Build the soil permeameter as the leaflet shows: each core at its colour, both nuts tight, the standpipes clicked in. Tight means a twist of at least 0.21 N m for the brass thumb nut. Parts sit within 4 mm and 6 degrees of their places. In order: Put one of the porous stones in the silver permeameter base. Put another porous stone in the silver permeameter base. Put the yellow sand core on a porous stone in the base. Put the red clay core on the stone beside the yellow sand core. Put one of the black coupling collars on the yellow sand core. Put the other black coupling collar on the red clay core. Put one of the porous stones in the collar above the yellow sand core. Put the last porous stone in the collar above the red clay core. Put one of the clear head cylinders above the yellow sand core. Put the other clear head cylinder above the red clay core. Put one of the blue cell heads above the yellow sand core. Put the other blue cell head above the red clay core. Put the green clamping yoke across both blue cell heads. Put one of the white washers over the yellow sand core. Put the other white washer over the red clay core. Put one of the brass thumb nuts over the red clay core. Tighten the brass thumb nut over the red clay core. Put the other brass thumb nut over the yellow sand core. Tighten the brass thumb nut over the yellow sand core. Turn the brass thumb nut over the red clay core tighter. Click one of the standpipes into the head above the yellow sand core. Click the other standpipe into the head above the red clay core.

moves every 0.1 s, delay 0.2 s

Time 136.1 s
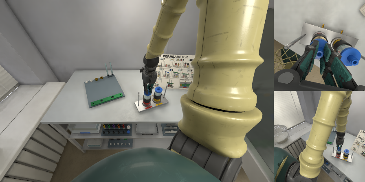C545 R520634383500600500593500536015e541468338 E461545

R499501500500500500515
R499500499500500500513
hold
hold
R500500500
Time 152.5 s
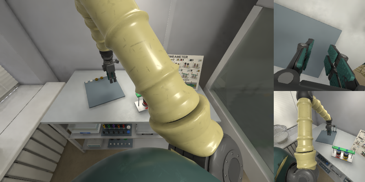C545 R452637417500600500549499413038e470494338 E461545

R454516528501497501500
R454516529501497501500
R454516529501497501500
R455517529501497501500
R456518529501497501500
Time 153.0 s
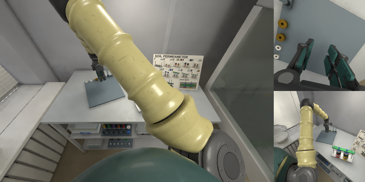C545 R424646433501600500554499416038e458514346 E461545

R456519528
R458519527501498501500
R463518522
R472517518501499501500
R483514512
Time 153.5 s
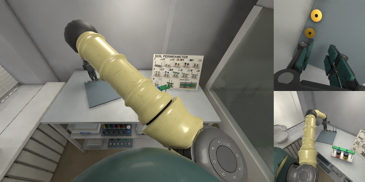C545 R401655446501600499558499419038e451542355 E461545

R492510507
R497505503
hold
hold
R501499500500500500500
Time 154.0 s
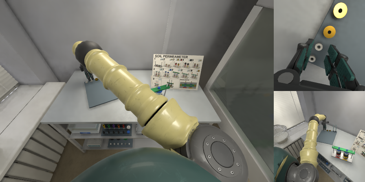C545 R390662453500600500559500419038e451558360 E461545

hold
R500501500
R500505501
R501509502
R501512501
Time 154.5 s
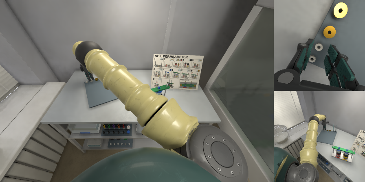C545 R390663453500600500559500419038e451558360 E461545

R500514500
R500511500
R500507500
hold
hold
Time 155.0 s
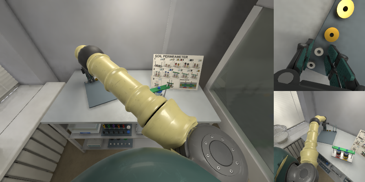C545 R390669453500600500559500419038e451563361 E461545

R500499500500500500462
hold
hold
R500500499
hold
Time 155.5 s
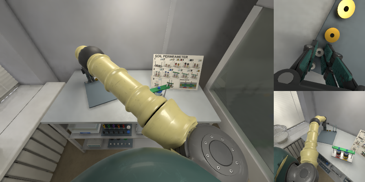C545 R390669453500600500559500419018e451564361 E461545

hold
R500500500
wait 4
R500501500
hold
hold
R500495500
R501488498
R508482493
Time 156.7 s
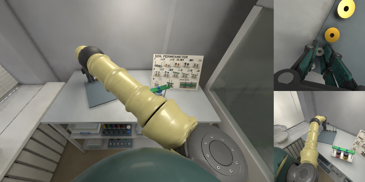C545 R390669453500600500559500419017e451564361 E461545

R518480486500499500500
R529478480500498500500
R538479475500496499500
R544480474499494499500
R547482475499493499500
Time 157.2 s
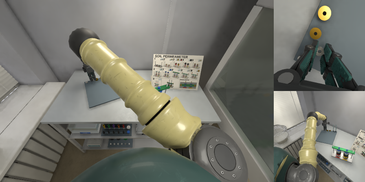C545 R400660447499600501561501421017e452545357 E461545

R547483477499493499500
R548484478499493499500
R548485480499492499500
R549485480499492500500
R549485481499492500500
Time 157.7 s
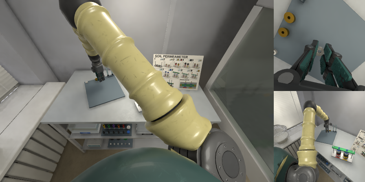C545 R425651434500600501571501430017e461517350 E461545

R550485482499493499500
R550486483500493499500
R550487484500492499500
R551487485499492499500
R551487485499493499500
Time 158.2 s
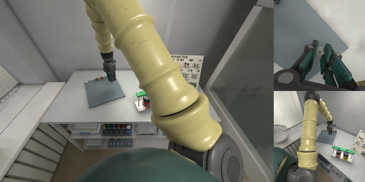C545 R449644425499600501579501439017e477497348 E461545

R551486486499493499500
R551486486500492500500
R551487487500492500500
R552488487500493499500
R551488488499493499500
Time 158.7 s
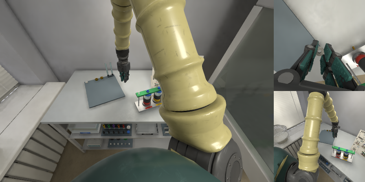C545 R480636416499600501588501453017e498483346 E461545

R550488488499492499500
R552488488500492499500
R553488488500493499500
R553488488500493499500
R551489488500492499500
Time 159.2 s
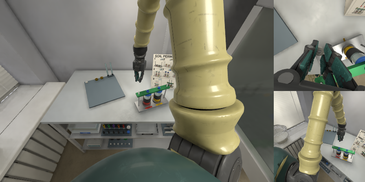C545 R508629409499600500594501466017e519473343 E461545

R552490488500492499500
R553490488500493499500
R552491489500494499500
R549493489499495499500
R543496490500496499500
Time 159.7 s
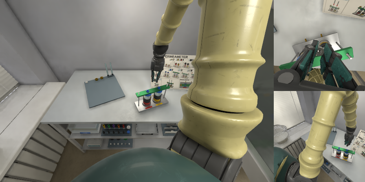C545 R537624402499600500598501480017e542467336 E461545

R535500491500497499500
R524503494
R514505497
R507504499
R502503500
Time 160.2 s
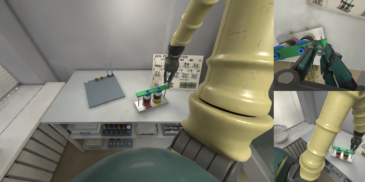C545 R556623398500600500599500485017e557465332 E461545

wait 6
R499499500
hold
hold
hold
R500501500
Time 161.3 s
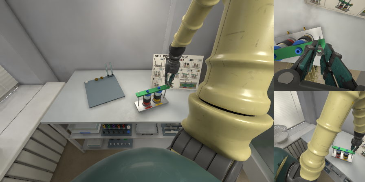C545 R557625398500600500599500485017e558466333 E461545

R501502500
R501504500
R500505499
R499505499
R499504500
R500504500
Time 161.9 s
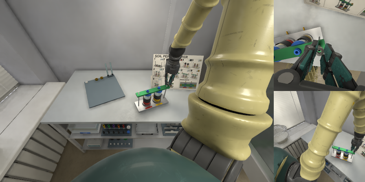C545 R557626398500600500599500485017e558467334 E461545

R500505500
R500506500
R500505500
R500504500
R500504500
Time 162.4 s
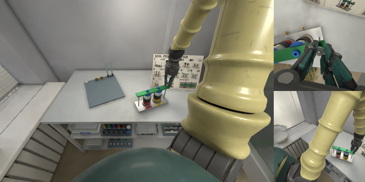C545 R557629398500600500599500485017e558468336 E461545

R500504500
R499505500
R500505500
R500504500
R500503500
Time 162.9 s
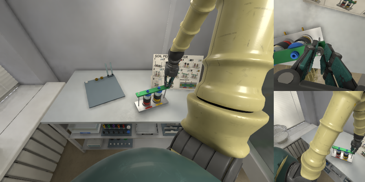C545 R557632398500600500599500485017e558469338 E461545

hold
R500501500500500500514
R500500500500500500513
hold
hold
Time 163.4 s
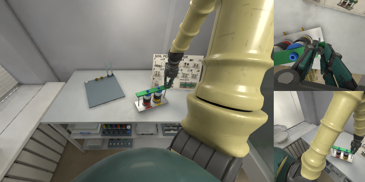C545 R557633398500600500599500485018e558470340 E461545

hold
hold
R499492499
R499484499
R497478500
R492476502
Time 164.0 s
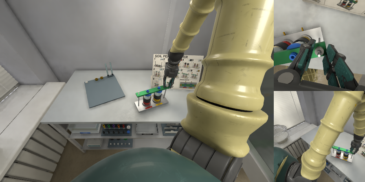C545 R557632397500600500599500485030e558470338 E461545

R478481506
R464488511500499500500
R454495514500497500500e477502506
R449500515500496500508
R448503516500496501500
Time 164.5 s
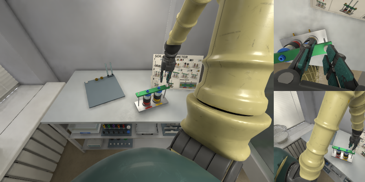C545 R548622400500600500599500486030e552465333 E461545

R447505515500495501500
R448507516500495500500
R448508515500495501500
R448509515500495501500
R449509516501495501500
